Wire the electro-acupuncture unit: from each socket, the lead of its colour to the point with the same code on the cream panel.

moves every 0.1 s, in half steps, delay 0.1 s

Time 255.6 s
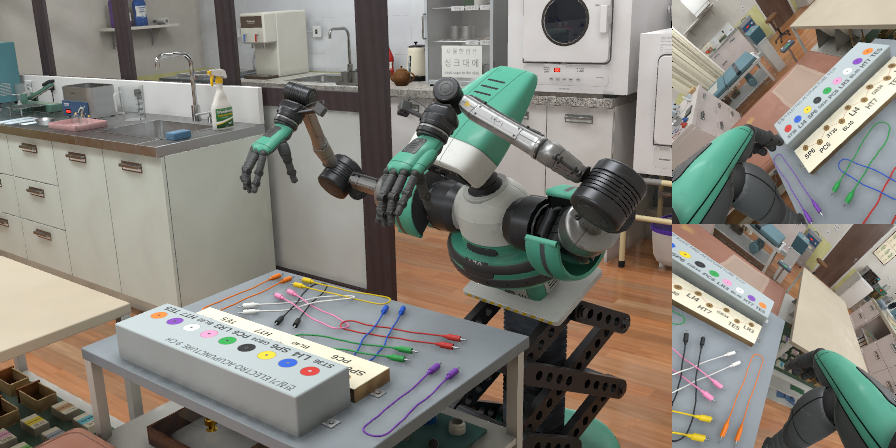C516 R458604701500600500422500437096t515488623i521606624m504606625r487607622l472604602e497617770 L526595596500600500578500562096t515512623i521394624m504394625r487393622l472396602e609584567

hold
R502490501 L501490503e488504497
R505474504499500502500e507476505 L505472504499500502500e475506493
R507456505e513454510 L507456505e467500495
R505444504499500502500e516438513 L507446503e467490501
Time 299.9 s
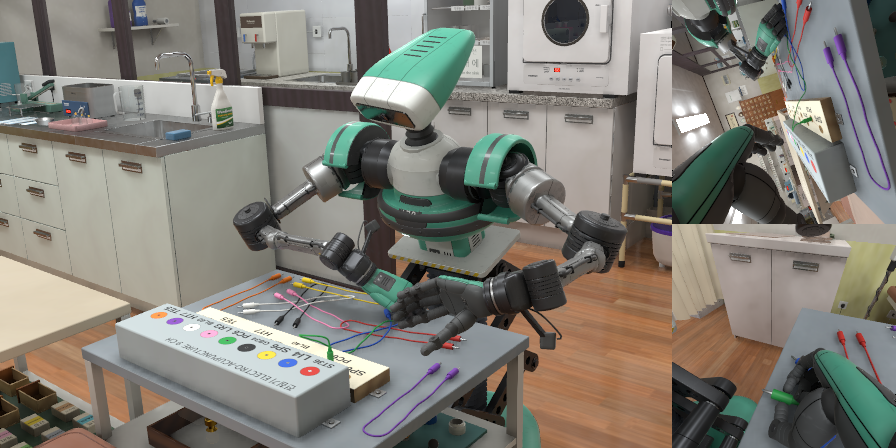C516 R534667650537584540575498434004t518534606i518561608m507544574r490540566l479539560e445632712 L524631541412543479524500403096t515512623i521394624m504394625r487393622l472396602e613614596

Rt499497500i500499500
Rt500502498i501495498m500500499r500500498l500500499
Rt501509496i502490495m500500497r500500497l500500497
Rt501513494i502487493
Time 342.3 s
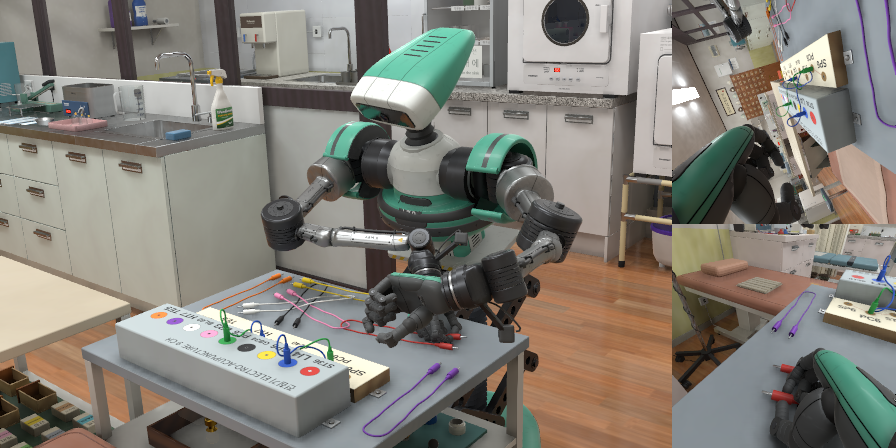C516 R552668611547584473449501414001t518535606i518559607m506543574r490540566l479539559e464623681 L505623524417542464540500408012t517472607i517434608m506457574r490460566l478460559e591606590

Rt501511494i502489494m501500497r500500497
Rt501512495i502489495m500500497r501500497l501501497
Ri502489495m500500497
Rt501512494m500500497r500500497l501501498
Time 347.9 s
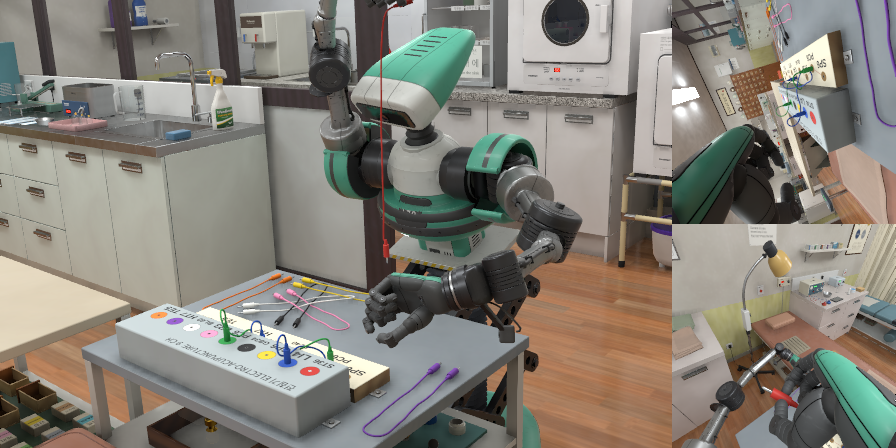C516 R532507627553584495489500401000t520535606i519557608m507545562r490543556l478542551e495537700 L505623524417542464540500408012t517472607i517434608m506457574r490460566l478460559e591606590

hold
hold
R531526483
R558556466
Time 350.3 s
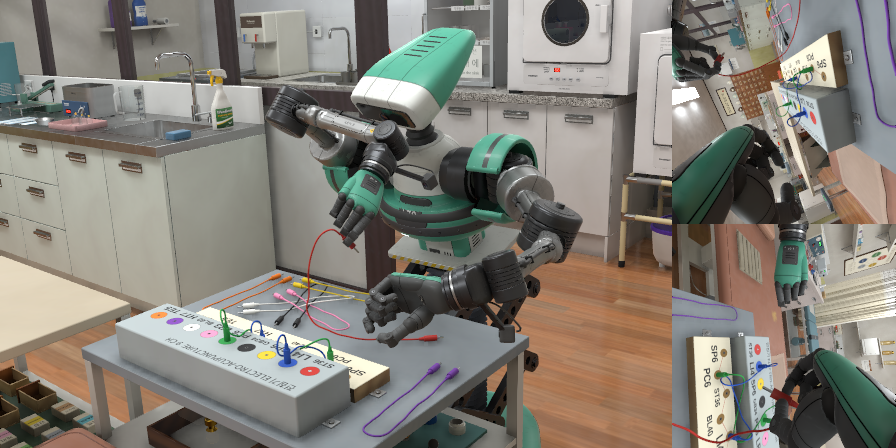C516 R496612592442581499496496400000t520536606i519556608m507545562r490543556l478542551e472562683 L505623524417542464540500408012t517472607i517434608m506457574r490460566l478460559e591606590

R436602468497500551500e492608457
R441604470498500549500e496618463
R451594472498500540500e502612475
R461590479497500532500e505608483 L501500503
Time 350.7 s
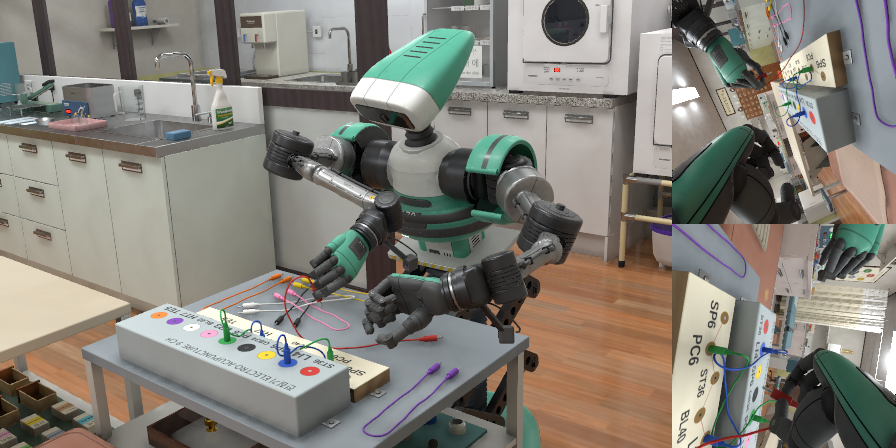C516 R481632584416555498498494400000t520536606i519556608m507545562r490543556l478542551e470585674 L505623523417542464540500408012t517472607i517434608m506457574r490460566l478460559e591606590

R472572484498500521500e506584492
R482552490500500511500e505562498
R492528494t500511495i502489493e502540501
R498514499t499506497i501493496e499524502
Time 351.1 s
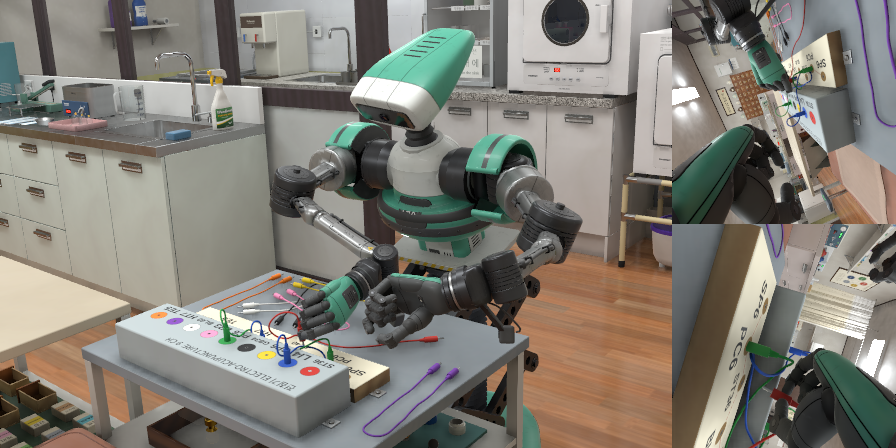C516 R475648581409541498499494400000t520536606i519556608m507545562r490543556l478542551e471603672 L505623524417543464540500408012t517472607i517434608m506457574r490460566l478460559e591606590

Ri500494497
Rt499506497
R500500500
hold
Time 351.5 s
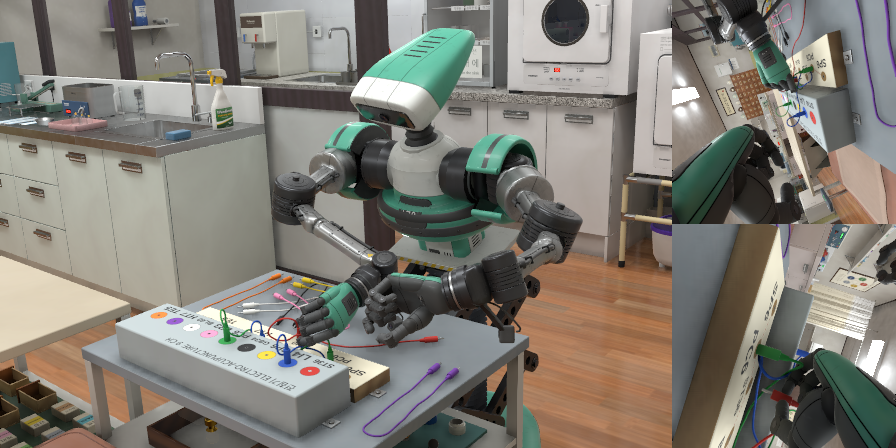C516 R474650580408540498499493400000t518535606i518557608m507545562r490543556l478542551e471606672 L505623524417543464540500408012t517472607i517434608m506457574r490460566l478460559e591606590

hold
hold
R500502500
R500506500499500502500e501516503
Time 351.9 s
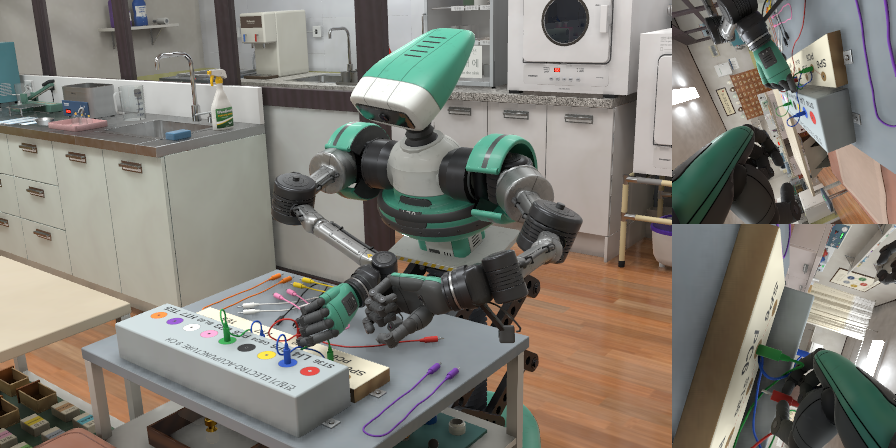C516 R474650580409540498499493400000t518535606i518557608m507545562r490543556l478542551e471606672 L505623524417543464540500408012t517472607i517434608m506457574r490460566l478460559e591606590

R497512501500500504500e503524503
R497514501499500506500e504524502
R498514499e504520502
R500514500e502520501
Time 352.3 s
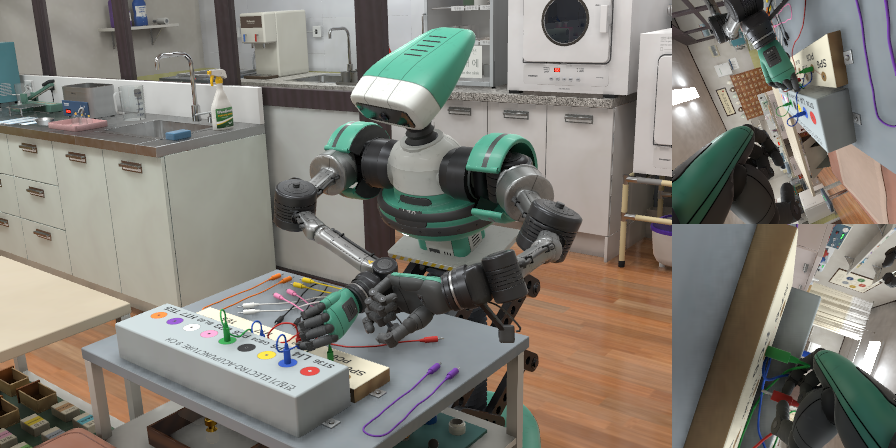C516 R474652580407538498500493400000t518535606i518557608m507545562r490543556l478542551e472610673 L505623524417543464540500408012t517472607i517434608m506457574r490460566l478460559e591606590

R500510500e501518503
R502510501e503520503
R502506501e504516502
R504506502t501507496i502493496e504514502
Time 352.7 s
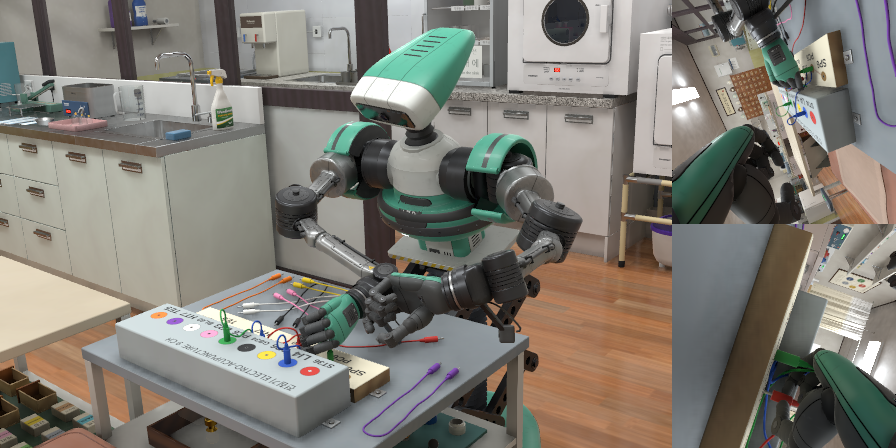C516 R474654580407538497500493400000t517535606i518557608m507545562r490543556l478542551e472614673 L505623524417542464540500408012t517472607i517434608m506457574r490460566l478460559e591606590

Rt501509496i502491496e502510501
Rt501510495i502490495
Rt502511494i502489494
Rt502513493i502487492
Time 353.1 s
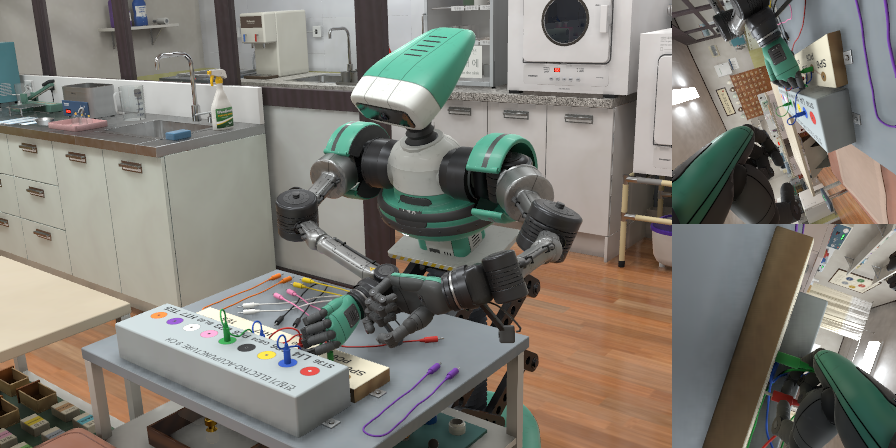C516 R475655580407537497500492400000t517536606i521557608m507545562r490543556l478542551e473616673 L505623524417543464540500408012t517472607i517434608m506457574r490460566l478460559e591606590

Rt502514492i500486491
hold
hold
R499506502t503516491i501484490
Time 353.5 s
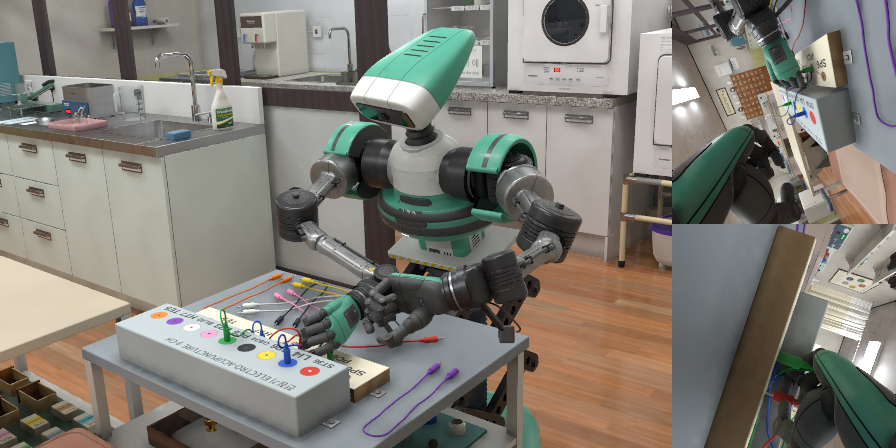C516 R475655580407538497500493400000t516536606i521557608m507545562r490543556l478542551e472616673 L505623524417543464540500408012t517472607i517434608m506457574r490460566l478460559e591606590

R499512502t504521487i502480485e501516503
R498518504t505521486i503479484e502524505
R500522504e502526505
R500524504t505521486e504524506
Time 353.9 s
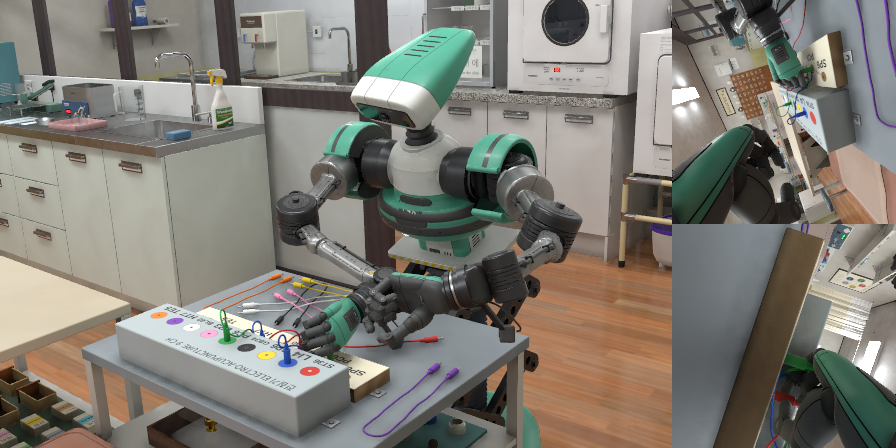C516 R474656580407537497500492400000t515537605i519557608m507545562r490543556l478542551e473619674 L505623524417542464540500408012t517472607i517434608m506457574r490460566l478460559e591606590

R500528504i505479485e504524506
R500528504e504522506
R500528504e502522505
R500518504e502520505
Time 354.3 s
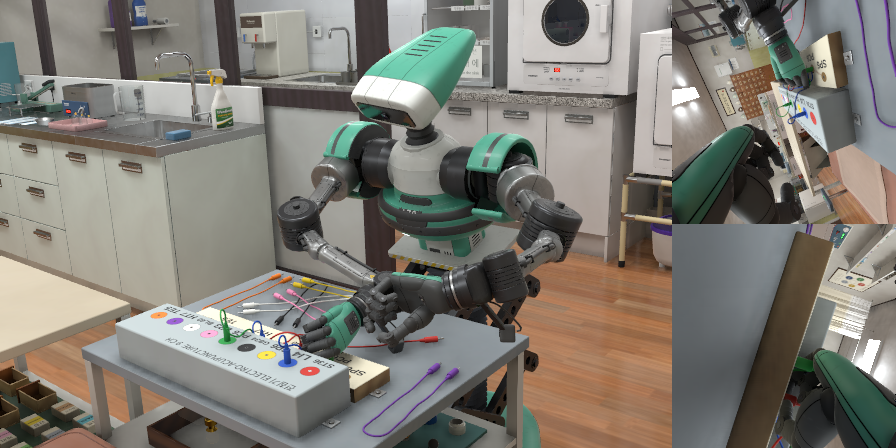C516 R475658580407538497499491400000t514538605i518557608m507545563r490543556l478542551e473622675 L505623524417542464540500408012t517472607i517434608m506457574r490460566l478460559e591606590

R500514504e502518505
R498506504e500514504
R499500502e501510503
R499498502
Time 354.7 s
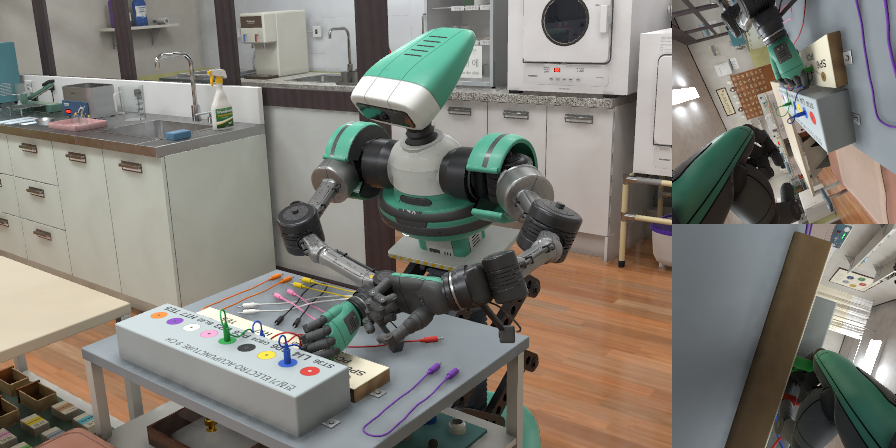C516 R475658580408538498499492400000t514538605i518557608m507545563r490543556l478542551e474625676 L505623524417543464540500408012t517472607i517434608m506457574r490460566l478460559e591606590

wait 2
Lt500498499i500502500
Rt504515491i503485490m500499503r500499502l500499501 Lt501495498i501505498m500500499r500500499
Rt503502499i501498497m500499506r500498506l501498505 Lt500498500i500502500m500500501r499500500
Rt502493501i499508499m500499510r500499506l500499506 Lt500495498i501505498m500500499r500500499
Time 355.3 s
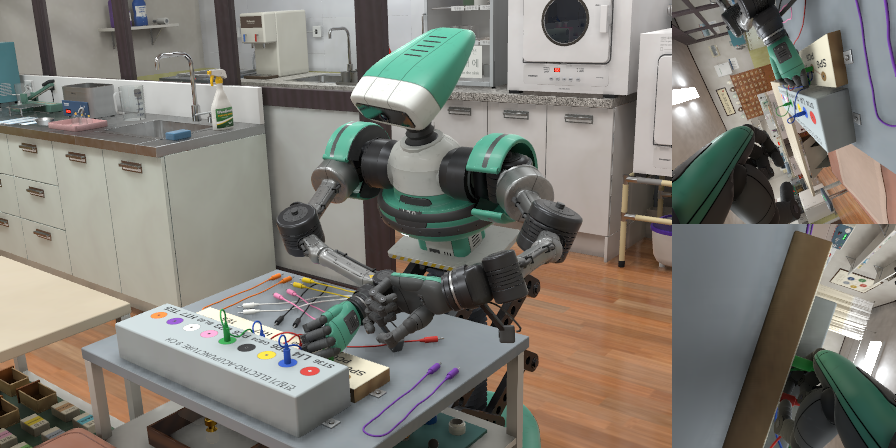C516 R475658580407538498500492400000t515537605i519557608m507545563r490543556l478542551e474625676 L505623524417542464540500408009t518470606i518436607m506457574r490460566l478460559e591606590

Rt502490502i498509500m500500509r500498508l501498507 Lt501489495i502510495m500500497r500500497l501500498
Rt501489502i498508500m500500508r500499505 Lt500501500i500501500m500499500r501500500l501500500
Rt500495500 Lt500505502i499495502m500500502r500500501
Rt500500499i500501500m499500503r500500501 Li498493504m500500502
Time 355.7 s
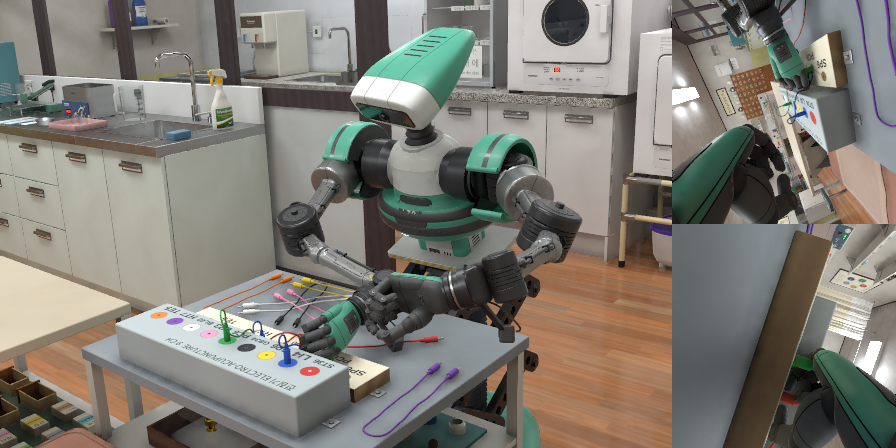C516 R474658581407538497500492400011t518528607i517565607m507544574r490540565l479539559e474626676 L505623524417542464540500408000t518463603i519444604m507457572r490460564l479460558e591606590

Lm500500501
Rt500501500i500499501 Li500499501
R502500501
R506496501m500500499
R513488501 L501500503501500498500
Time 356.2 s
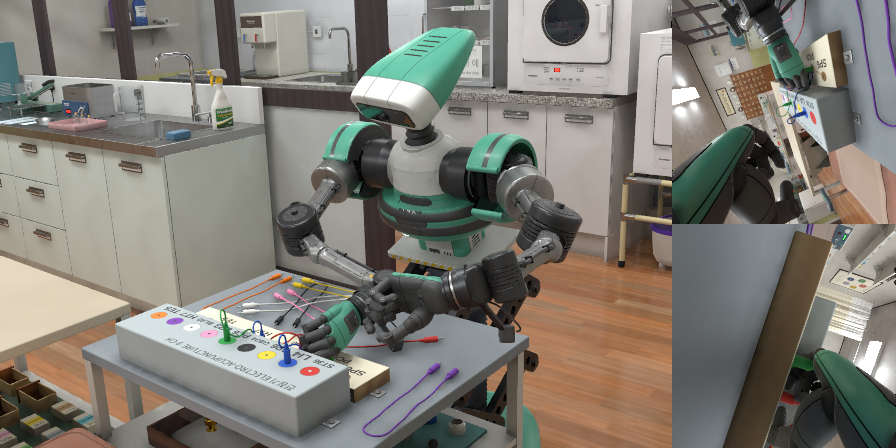C516 R475658581407538497500492400012t518528606i517566608m506543577r490540566l479539559e474625676 L505623524417542464540500408008t518470606i518436608m507456574r490460566l479460559e591606590

R517470501 L504498511503502493500
R522450501m500500498 L511496524506502485500
R519424502502494501500 L518496549511504474500
R511404505503486499500 L526496570514508463500
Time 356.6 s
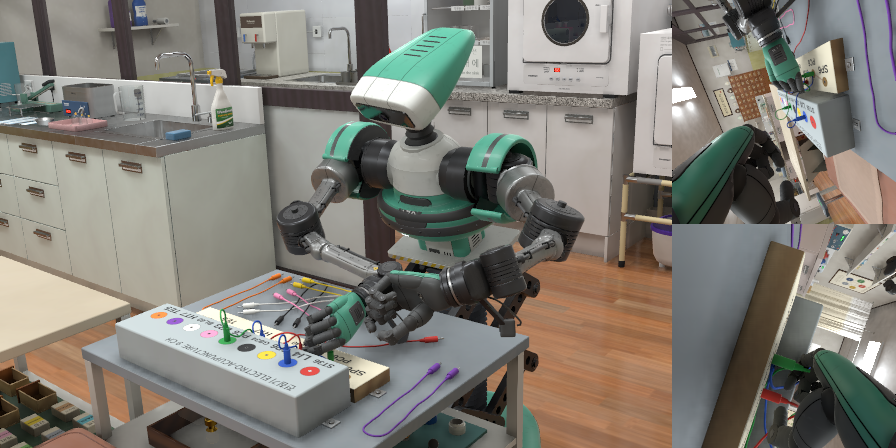C516 R478652580407538497500493400012t518528607i517566608m506543575r490540566l479539559e474624675 L506623526419548466539500408008t518470606i518436608m507456574r490460566l479460559e593605590

R495400507503474499500e441456520 L532498588517510455500
R479408508504462500500e422456538 L535500600519508451500
R463426510504454500500e411466560 L536506607519508451500
R447444512504450500500e407474578 L538508608518510453500
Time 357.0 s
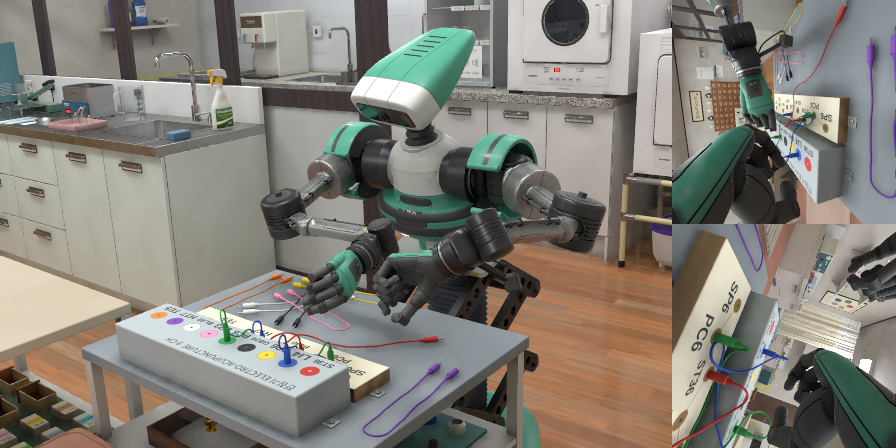C516 R478632581409538481518495402012t517528607i517566608m506544574r490540566l479539559e463615679 L513624544437574477534499406009t518470606i518436608m507456574r490460566l479460559e603602591

R432464512507448499500 L537514610518510453500
R421480511507448499500 L537516610516510453500e521490507
R412494512508450497500 L537522610514510452500e514490504
R412498512506452496500 L536528609514510452500e507496503
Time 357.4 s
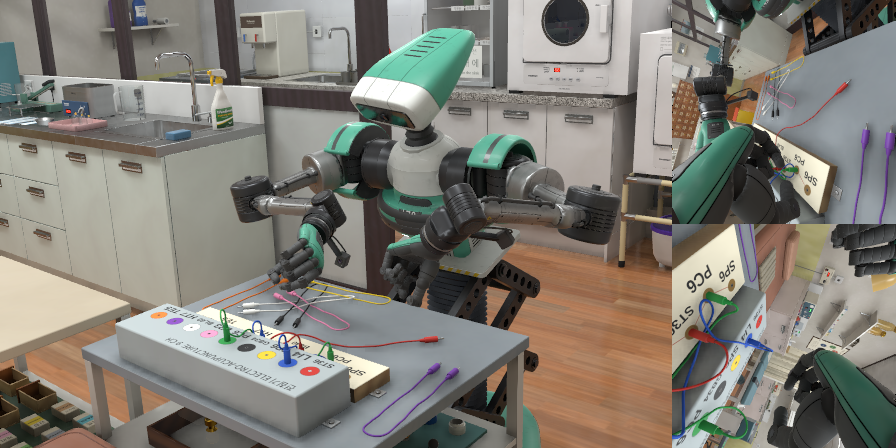C516 R465623582423540451553499415012t517528607i517566608m506544574r490540566l479539559e445610697 L523628568465593489528499404009t518470606i518436608m507456574r490460566l479460559e610600593

R429504508503464497500 L535536605514510452500e498504499
R450500505501476498500 L531540599514510452500e486504496
R475506502 L528552591513508449500e477510492
L524556580512508448500
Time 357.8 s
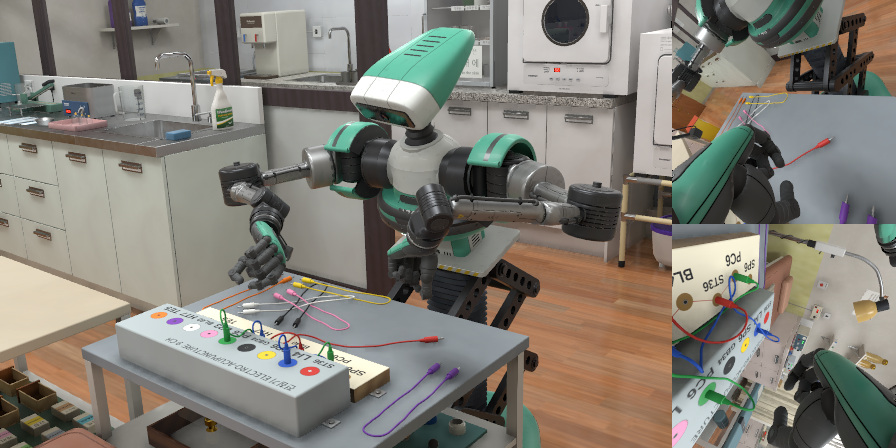C516 R451623584439542433574500433012t517528607i517566608m506543574r490540566l479539559e437605711 L532635591499600499521499402009t518470606i518436608m507456574r490460566l479460559e610600593

L519566567512510448500
L512570553511510450500
L506574535508508457500
L503568523506506466500
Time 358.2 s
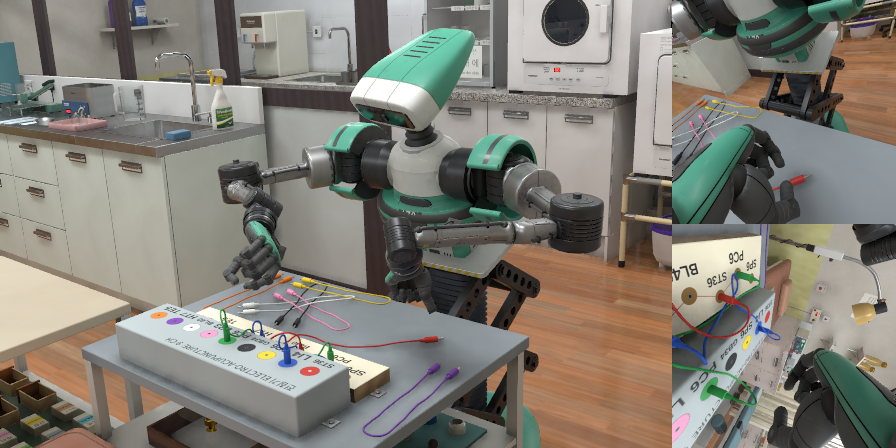C516 R450623584440542432575500434012t517528607i517566608m506543574r490540566l479539559e437604712 L537649606537593505514500401009t518470606i518436608m507456574r490460566l479460559e601604591

L502550512502504479500
L500528504501502492500e485504500
L501510503501500498500
R502500501 L501502503
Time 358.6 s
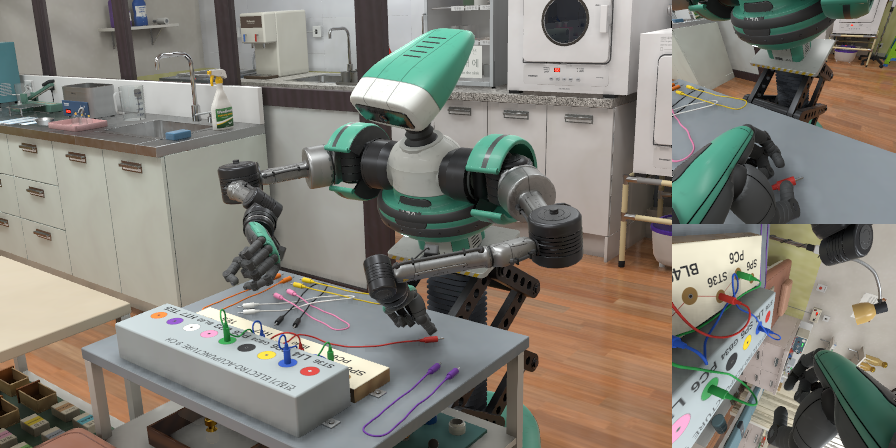C516 R450623584440542432575500434012t517528607i517566608m506543574r490540566l479539559e437604712 L538660609553585506511500401009t518470606i518436608m507456574r490460566l479460559e594609591

hold
hold
L498508499
L496516498499502502500
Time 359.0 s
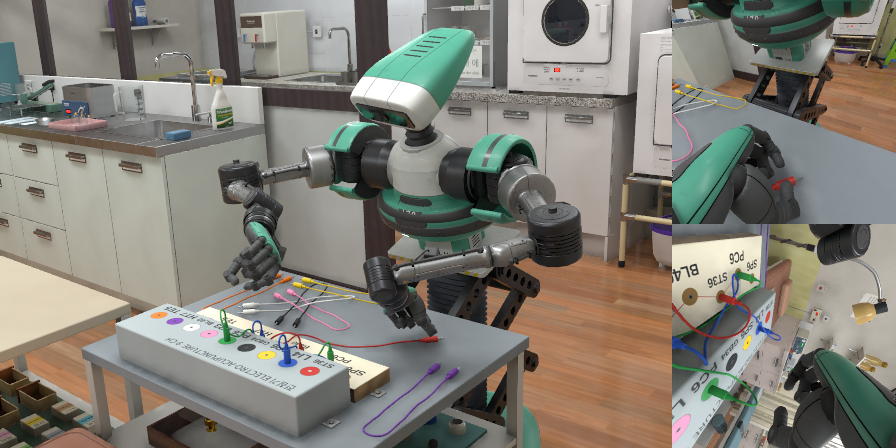C516 R450623584440542432575500434012t517528607i517566608m506543574r490540566l479539559e437604712 L539660609553585506511501401009t518470606i518436608m507456574r490460566l479460559e594608591

L496526498
L498530499498502499500
L499528502
L499520502500502500500
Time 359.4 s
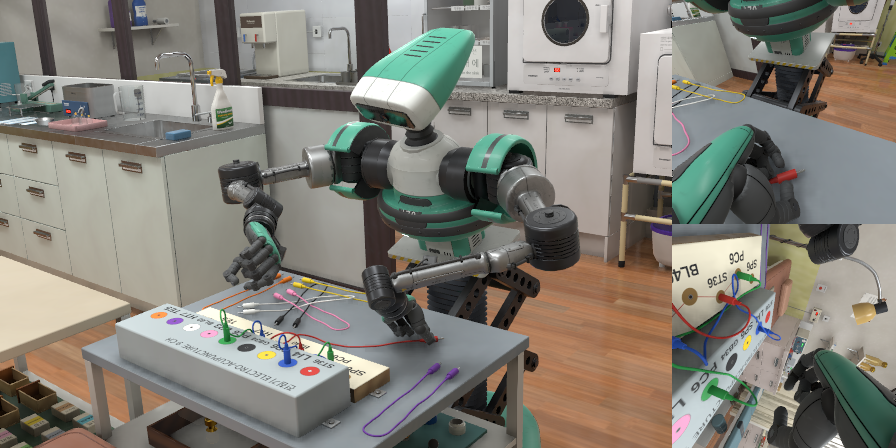C516 R450623584440542432575500434012t517528607i517566608m506543574r490540566l479539559e437604712 L538666609553585505510500400009t518470606i518436608m507456574r490460566l479460559e592611591

L500514500
L500508500
hold
hold
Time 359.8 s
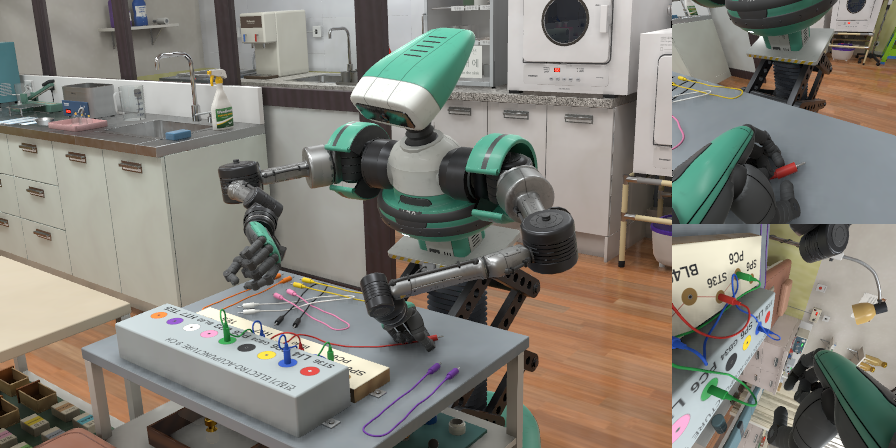C516 R450623584440542432575500434012t517528607i517566608m506543574r490540566l479539559e437604712 L538668609553585505509500400008t518470606i518437607m507456574r490460566l479460559e591612591

Lt499500501
Lt499495501i500504501
hold
Li500505500
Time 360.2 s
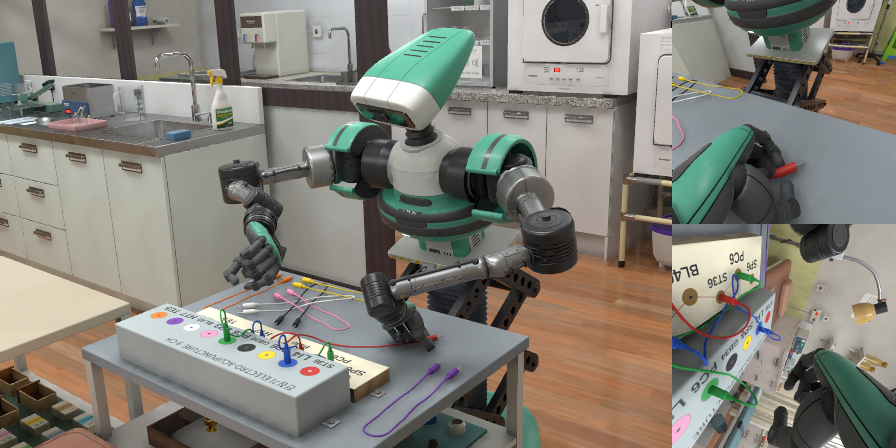C516 R450623584440542432575500434012t517528607i517566608m506543574r490540566l479539559e437604712 L538668609553585505509500400008t518469606i518437608m507456574r490460566l479460559e591612591

L503506499i500505500
Lt499498500i500505500
Lt499500499i500502499
Lt500494496i502507496m500500497r500499498l500500498
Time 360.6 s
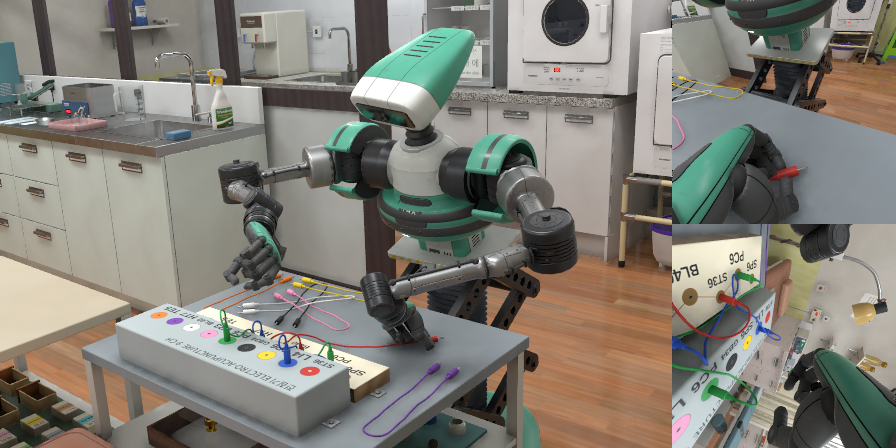C516 R450623584440542432575500434012t517528607i517566608m506543574r490540566l479539559e437604712 L538668609553585505509500400001t518466607i518442608m507456574r490460566l479460559e591612591

Lt500488493i502512493r500500497
Lt501487493i503513493m500500497l500500497
Li502512494m500500497r500500497
Lm500500497r500500497l501499498
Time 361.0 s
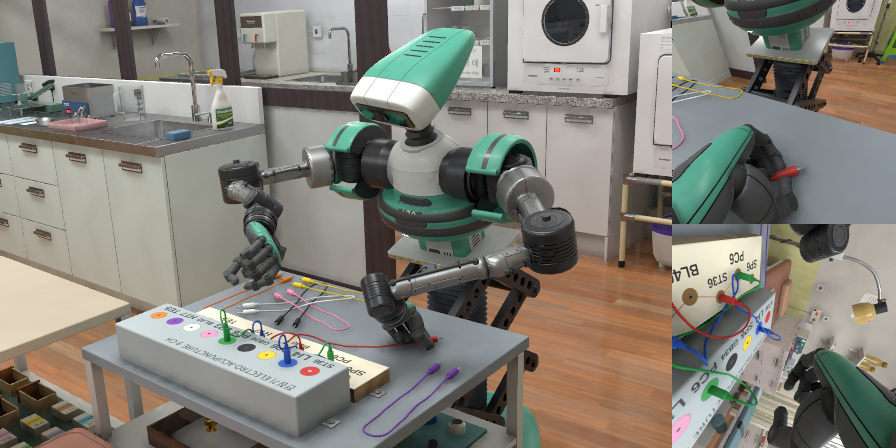C516 R450623584440542432575500434012t517528607i517566608m506543574r490540566l479539559e437604712 L538668609552585505509500400000t518465605i519444606m507456571r490460564l479460557e591612591

Lm500500497r500500497l501499498
L502494501m500500497r500500497l500499498
L502482501
L500470500t500489495i499510495m500500497r500499497l500500498
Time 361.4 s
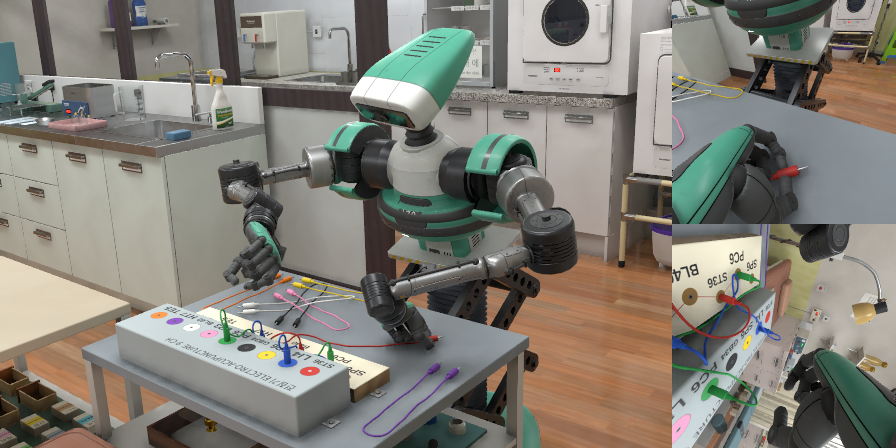C516 R450623584440542432575500434012t517528607i517566608m506543574r490540566l479539559e437604712 L538668609553585505509500400000t518465605i522444607m507456568r490460560l479459554e591612591

L500464500t500494497i498506497m500500497l500499498
L500466500t501495498i499505498m500500497r500499498
L500472500t501495497m500499498r500499498l500499498
L502484501
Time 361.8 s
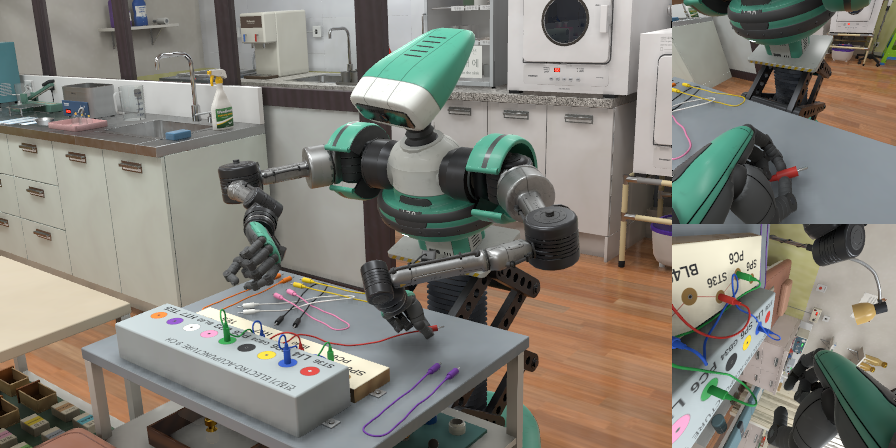C516 R450623584440542432575500434012t517528607i517566608m506543574r490540566l479539559e437604712 L538661609553585505509500400000t518465606i519444607m507456564r490459557l478458552e592610591

L502494501r499499499
hold
hold
L495484496499496508500
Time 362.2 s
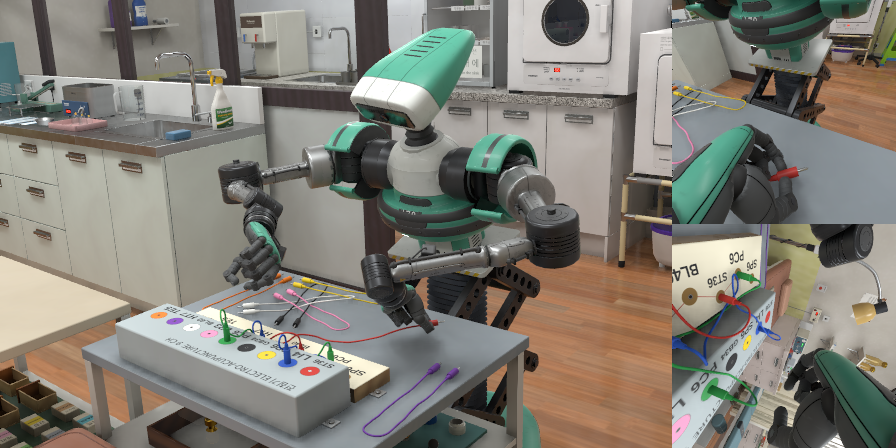C516 R450623584440542432575500434012t517528607i517566608m506543574r490540566l479539559e437604712 L538659609553585505509500400001t518465606i519444608m507455563r490458556l478458551e593609591

L491466490497492516500e522478499
L487444479495488531500
L479430469495482541500
L470424459493480547500
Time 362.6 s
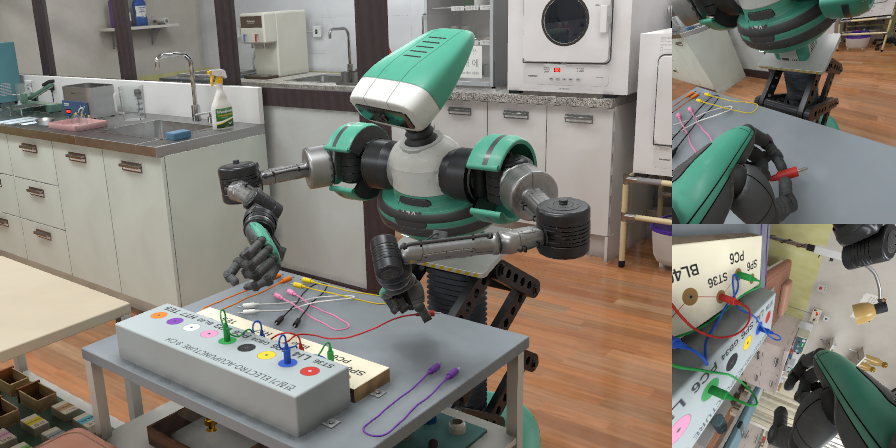C516 R450623584440542432575500434012t517528607i517566608m506543574r490540566l479539559e437604712 L535651606538593506516500401001t518465606i519444608m507455563r490458556l478458551e597605591

L464428452492478549500
L457436444489478550500t500494497i501506497r500499500
L450446439487478549500i501506496e525484507
L445454435484478547500t500492496i501508496
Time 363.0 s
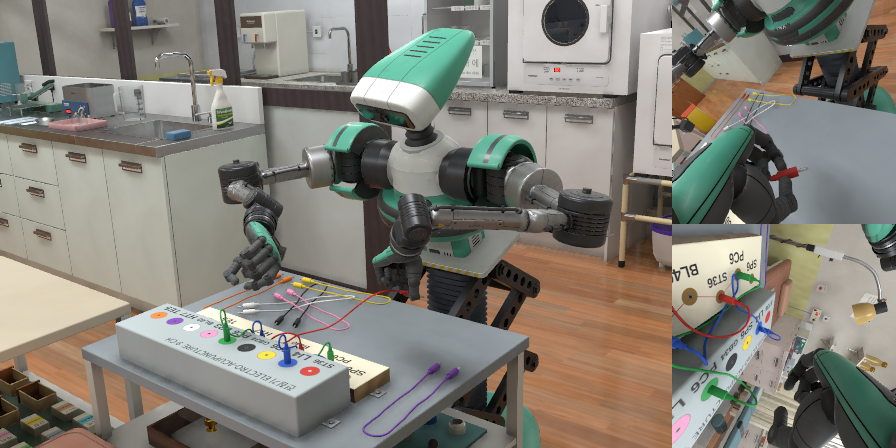C516 R450623584440542432575500434012t517528607i517566608m506543574r490540566l479539559e437604712 L525637595501600503532502405001t518465606i519444608m507455563r490458556l478458551e606601592

L443462431482478547500t500491495i501509495
L441472431480478546500t501489494i502510494
L437480429480476546500t501488494i502511494
L437488429477476547500t501487493i502512493e510508502
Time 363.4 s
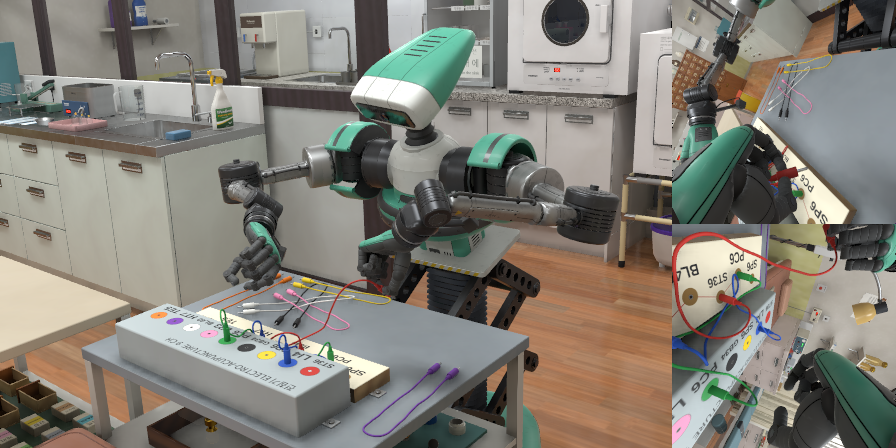C516 R450623584440542432575500434012t517528607i517566608m506543574r490540566l479539559e437604712 L511629579468594487546504411000t517465606i520444607m507455563r490457556l478458551e609600593

L436494431474476545500e508508501
L437500434473476543500
L437506438471476542500t503487492
L440514441469476541500
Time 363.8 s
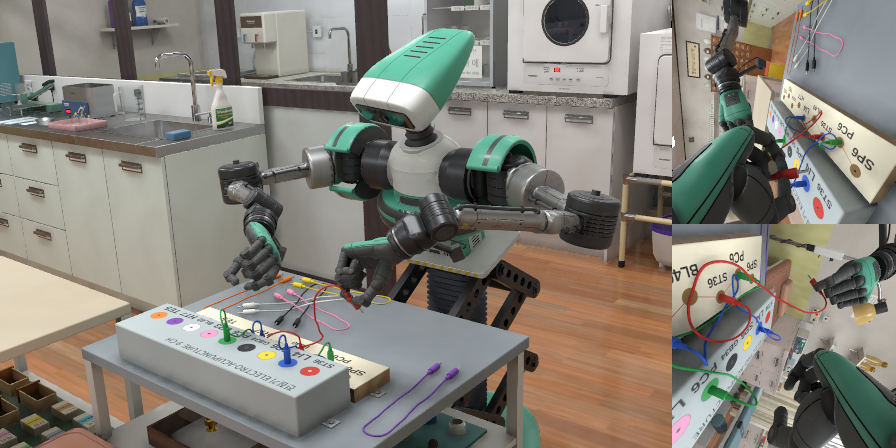C516 R450623584440542432575500434012t517528607i517566608m506543574r490540566l479539559e437605712 L496627563445575464560506420000t516465606i521445607m507455563r490457556l478458551e610603593

L445522446470476539500
L449528452471476536500
L453534458474480530500
L462538466480486520500e478528499
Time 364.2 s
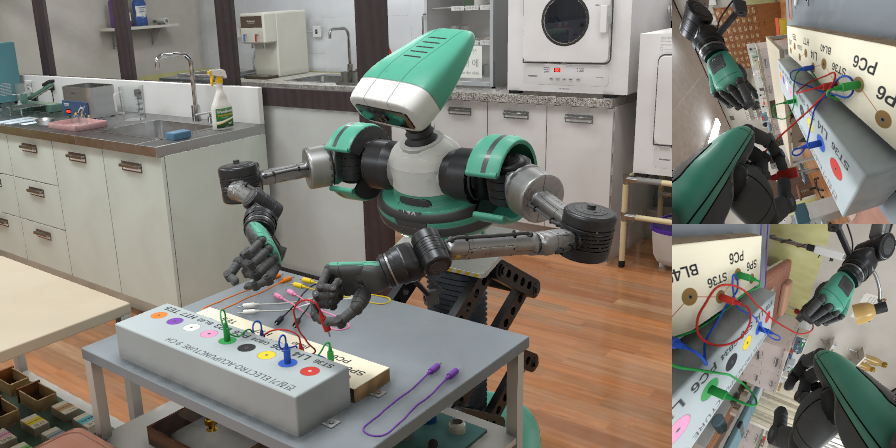C516 R450623584440542432575500434012t517528607i517566608m506543574r490540566l479539559e437604712 L484630551436549441571508430000t517465606i521445607m507455563r490457556l478458551e608609593

L473538477489492510500e477522499
L484530491e484520502
L494518499t502488494i500509495e493512501
L497508501t502493496i499505497m500499499r500499499e497504501
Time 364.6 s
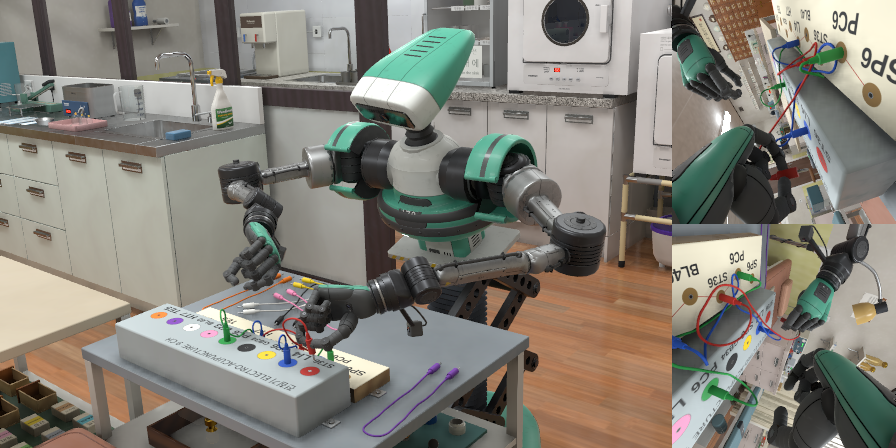C516 R450623584440542432575500434012t517528607i517566608m506543574r490540566l479539559e437604712 L479636546436540434574508433000t517465606i521445607m507455563r490457556l478458551e604614593

Lt502494497i499504498e500502500
hold
hold
hold
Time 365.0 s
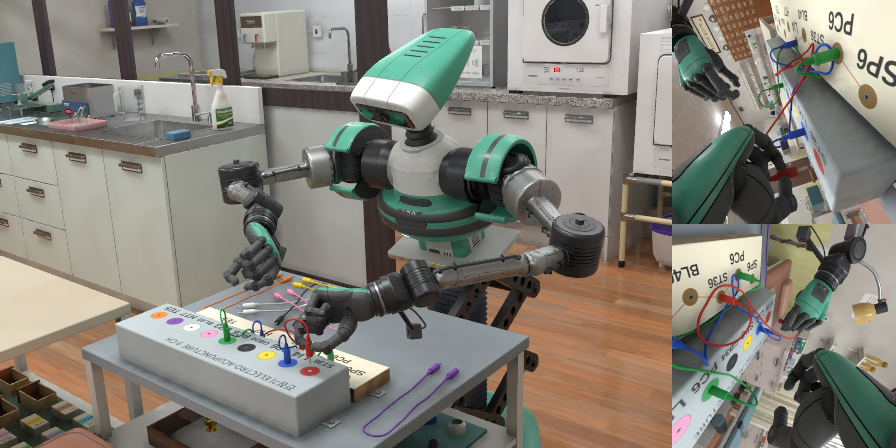C516 R450623584440542432575500434012t517528607i517566608m506543574r490540566l479539559e437604712 L479637546436540434574509433001t518465606i519444607m507454562r490456555l478458551e604615593

hold
L501504503
L498508504
L498512504499500502500
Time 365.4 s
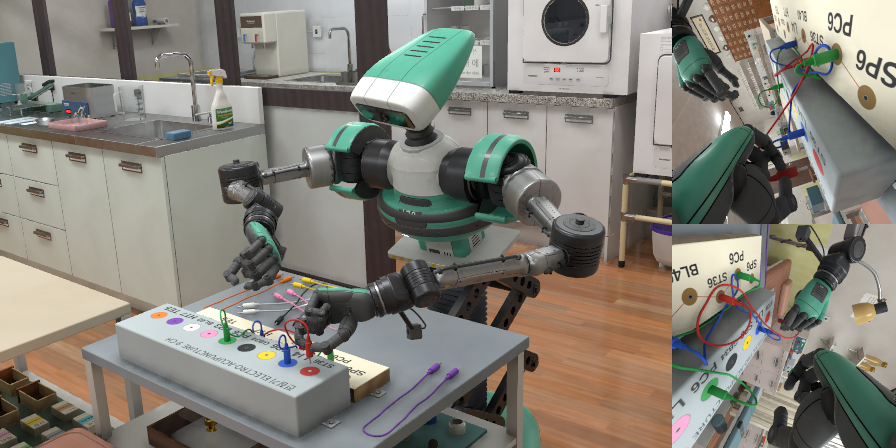C516 R450623584440542432575500434012t517528607i517566608m506543574r490540566l479539559e437604712 L479637546436540434574508433001t518465606i519444607m507454562r490456555l478458551e604615593

L498516504
L500516504
L499512502
L500510500
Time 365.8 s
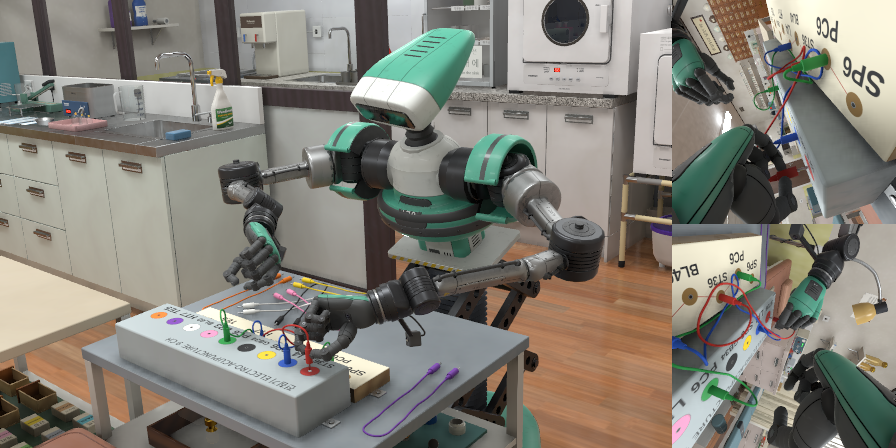C516 R450623584440542432575500434012t517528607i517566608m506543574r490540566l479539559e437604712 L478641547436539434574509433001t518465606i519444607m507454562r490456555l478458551e604617594

L500506500
L502504501
hold
L500502500t500493496i501507496m500501501
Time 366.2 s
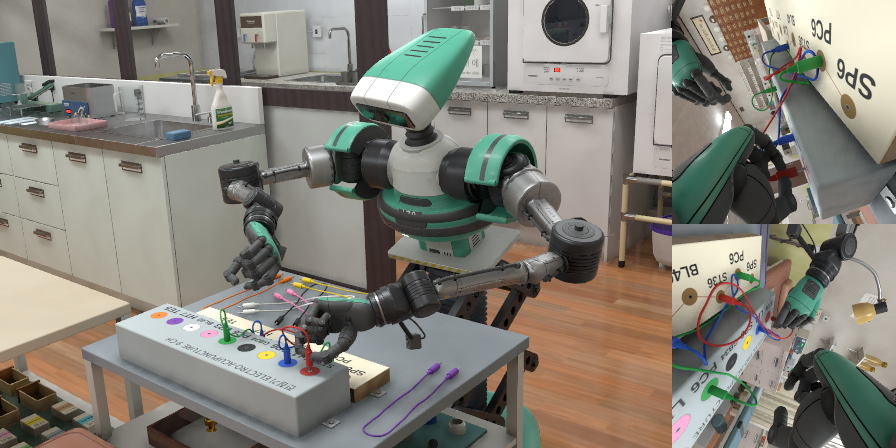C516 R450623584440542432575500434012t517528607i517566608m506543574r490540566l479539559e437604712 L479641547436539434574509433001t518465606i519444607m507454562r490456555l478458551e604618594

Lt501492496i502508496
L500502500t501488494i502511494r500500501
L501506498t502482490i503516490r500501501l500500501
L503512497t503479487i504519487
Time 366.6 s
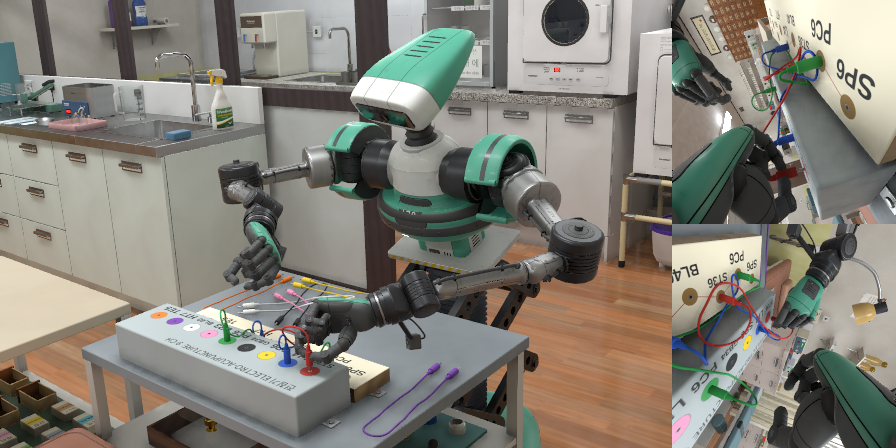C516 R450623584440542432575500434012t517528607i517566608m506543574r490540566l479539559e437604712 L478642547436539434574509433000t517465606i519444607m507455563r490457556l478458551e604618594

L503516497t503479486
L504522495t503479486i504521486
L503524497r500499499
L503530497
